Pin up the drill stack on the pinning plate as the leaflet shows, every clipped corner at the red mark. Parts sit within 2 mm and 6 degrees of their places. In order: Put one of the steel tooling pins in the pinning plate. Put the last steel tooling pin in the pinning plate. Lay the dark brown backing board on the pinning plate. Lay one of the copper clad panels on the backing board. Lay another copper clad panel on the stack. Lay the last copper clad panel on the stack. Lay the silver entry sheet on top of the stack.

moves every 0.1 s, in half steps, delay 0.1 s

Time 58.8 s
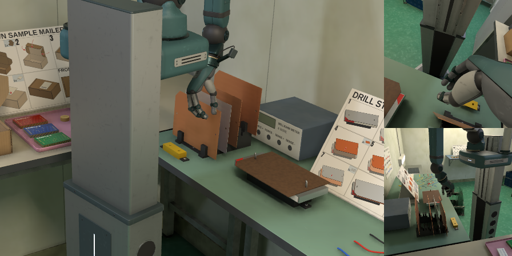C522 R515668699537591479417522449016t515531624i521562626m504562625e510530712

R479470606466484508500
R480482607466484508500
R482496603469486508500
R487516573477490505500
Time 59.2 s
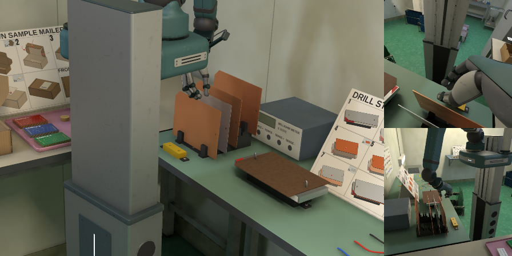C522 R511663718536586464422506437016t515531624i521562626m504562625e502538719

R492528538489494503500
R497522511
hold
hold
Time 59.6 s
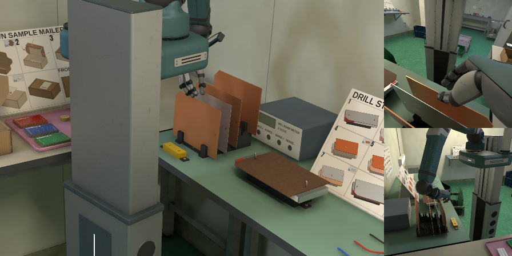C522 R509666728536582456425497433016t515531624i521562626m504562625e499551725

R501500501
R501502501
R503516500499500501500
R504530502497500503500
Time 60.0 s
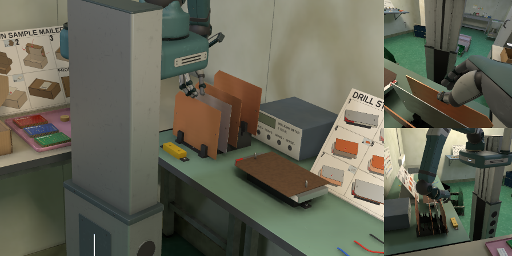C522 R509667728536583456425497433016t515531624i521562626m504562625e499552725

R501536501
R500534500
R499522499
hold
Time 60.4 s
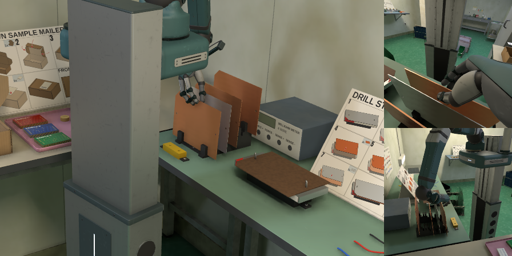C522 R510673728535582455426495433016t515531624i521562626m504562625e500559726

hold
Rt500506500i500494500m500495500
hold
Ri500493500m500494500
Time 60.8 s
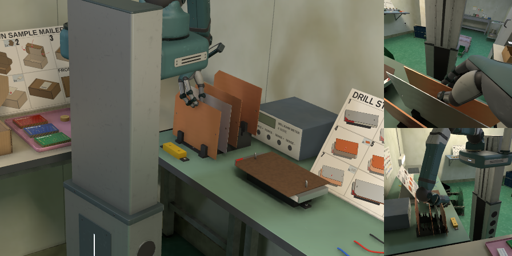C522 R509674728535582455426495433011t515534625i521559626m504560626e500559726

Rt500505500i500494500m500494500
Rt500505500i500498499m500494500
Rt500505500m500497500
Rt500503499i499493498m501498499
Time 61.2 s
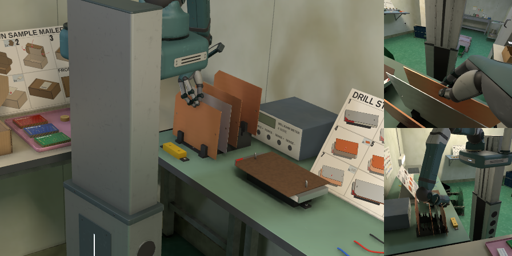C522 R509674728535582455426495433000t515540625i522556626m503554626e500559726

Rt501511495i499487496m501495497
Rt502521490i498480493m501491495
Rt503527486i498476489m501489494
hold
R500498503i498477489
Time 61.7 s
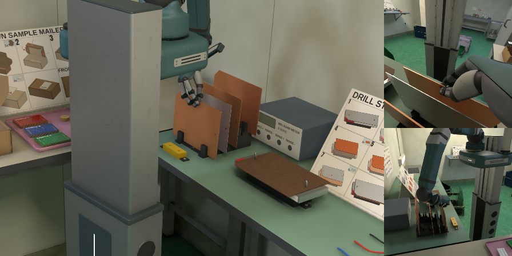C522 R509674727535582455426495433000t516543623i521554626m505553625e500559726

R501484504
R503464503
R506432503
R510408499501502501500
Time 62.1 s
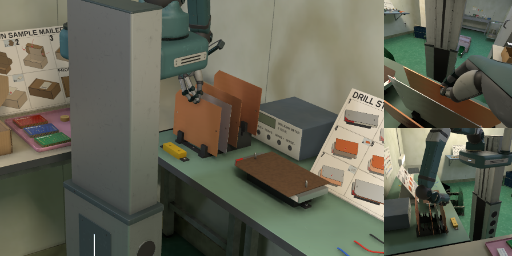C522 R510670728535582455425495434000t514542623i521553626m505553625e500557726

R515402481506504500500
R518402461508508500500t505528486
R525408443513510499500
R531416429517512500500
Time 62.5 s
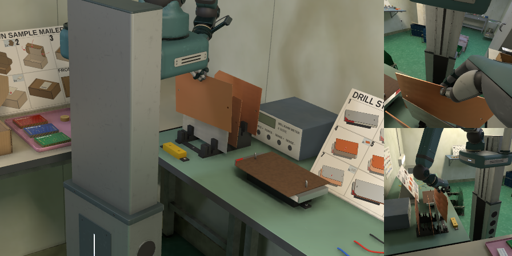C522 R513649723533585459423499436000t514543623i521552626m505553625e502537718

R537424420521516499500
R542434416524518499500
R543444415526520498500
R546456418528520495500
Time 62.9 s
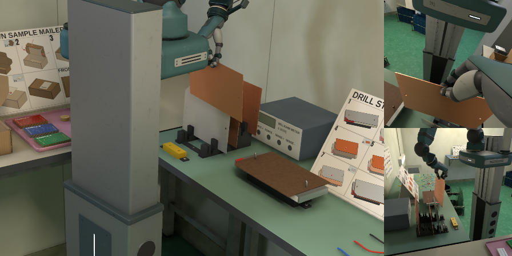C522 R521634706529591470416509446000t514543623i521552626m505554625e507514699

R550472425531520492500
R551488432531518489500
R552504439529518487500
R555518448529516484500
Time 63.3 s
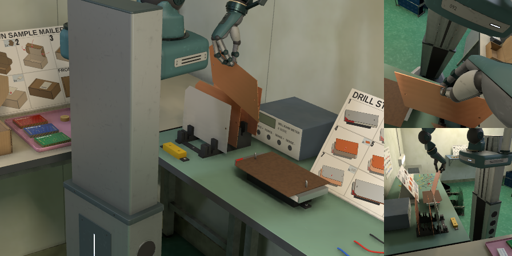C522 R533630691532594488411525463000t514543623i521552626m505554626e509500677

R556534452529514478500
R558546453528512474500t505527486i498479490m499488494
R558558453526510472500
R556568455522508471500
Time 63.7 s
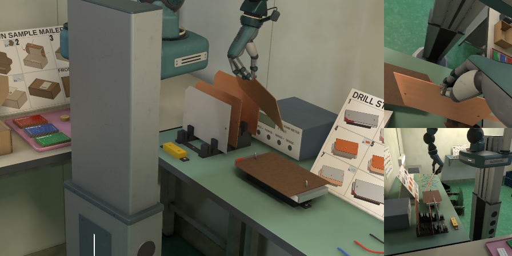C522 R546638680546589503413545479000t514542623i521552626m504554626e514498667

R552578453519508468500
R548586452518508466500
R541590450514508465500
R531590448512510464500
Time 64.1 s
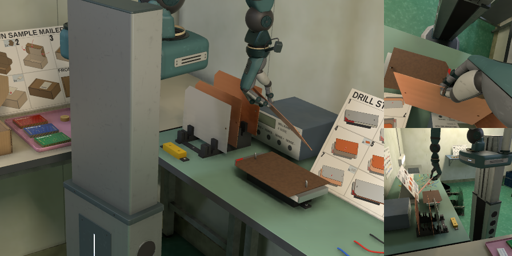C522 R559657669567573511427568492000t514542623i522551626m502554626e535511665

R521586450511510462500
R510578452509510463500
R500566459509510463500i497481491m502487493
R492554463509512463500
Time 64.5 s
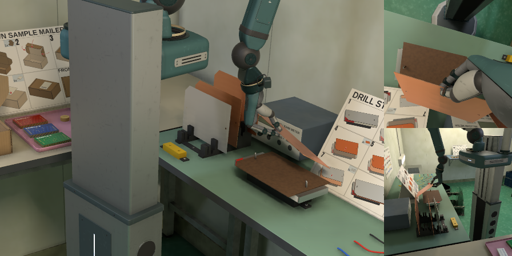C522 R563671660583555510445583501000t514542624i522551626m502554626e551528664

R488542467508510462500
R482536470508510462500
R477532473508510462500
R471532472506508466500
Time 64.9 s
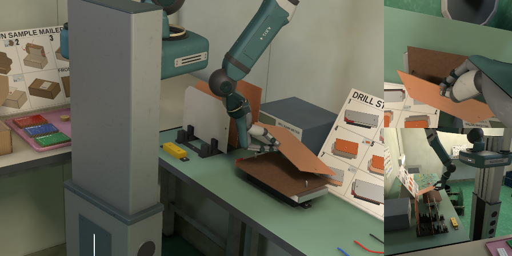C522 R560679653596528505472595511000t514541624i522551626m501553625e565562659

R468532478503506477500
R472532485502504490500t504529485i497481490m504487492
R483520494
hold
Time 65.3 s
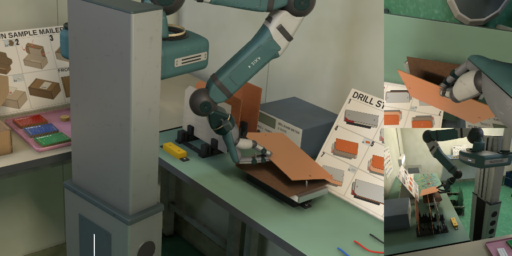C522 R555685650598518502482597513000t514541624i521551625m501552625e566578657

hold
hold
R500502500498500504500t502523490i499486494m504489494
R499506499498500510500t501516494i500490496m504492496
R499512499498500518500t500512496i501493498m502494498
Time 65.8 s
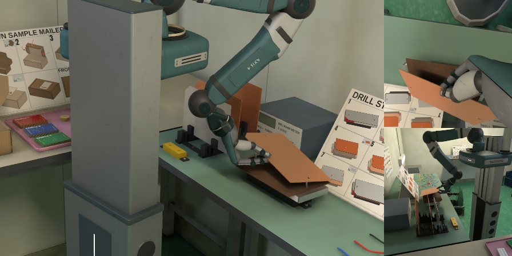C522 R555685650598520503480597513000t513541624i520551625m502553625e566578657

R499516499497500525500t500509497i501495499m500496499
R499518499494498531500t501508497i500497498m500496498
R499520499494498534500t501506498i499498499
R499520499495500532500t502505499i500499499m500496498
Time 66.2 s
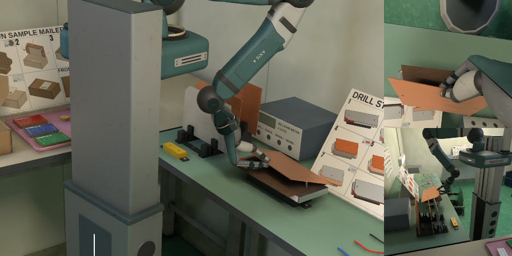C522 R555689649593536502464593509000t512540624i521550626m504555626e566570656

R499518499496500531500t502505499
R499514501497498525500t502505499m500498499
R500508500498498516500
R500504500498500507500t503505498
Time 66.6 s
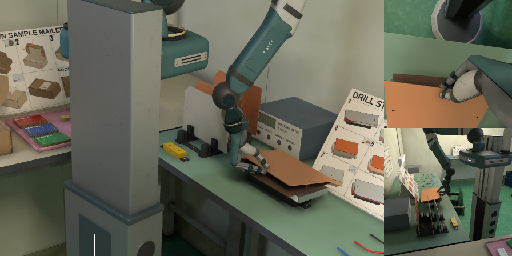C522 R554694649584555501445583506000t512537625i521550626m504553625e565561656

hold
hold
hold
Rt502506499
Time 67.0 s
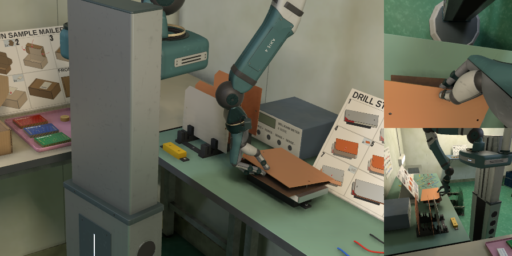C522 R554694649582557501443582506000t513536624i521550626m505553625e565560656

hold
R499500501
R497500503500498500500
R496502504
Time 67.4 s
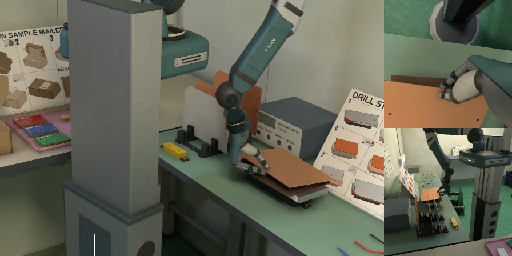C522 R554694649582557501443582506000t513536625i521550626m505553625e565560656

R496502504500498500500
R497500506
R496500504500498503500
R496500504499496501500
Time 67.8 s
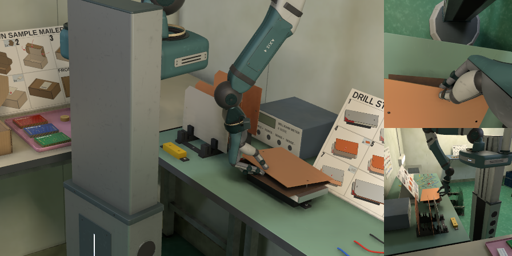C522 R553694650582557502443582505001t513536625i521550626m505553625e565561657

R496500504
hold
hold
hold
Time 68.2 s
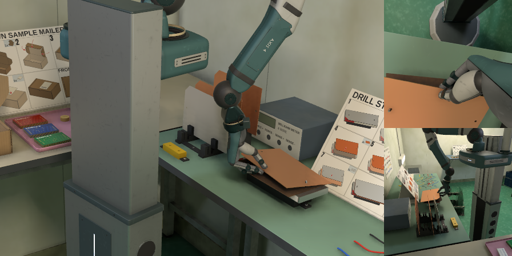C522 R552694651582557504443582504000t514536625i521550625m505553625e565561658

R499500499
R497500497500502500500
R497500494
R497500494500502500500
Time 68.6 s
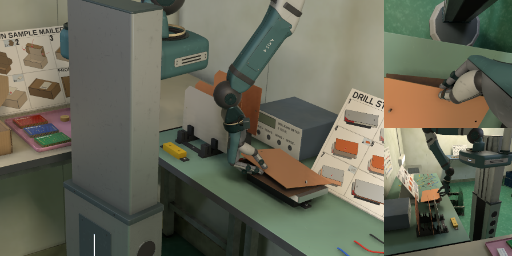C522 R552694650582557503443582504000t513536625i521550625m505552625e565561658

R496498493500502500500
R496498493500502500500
R497500494500502500500
R497500494500502500500
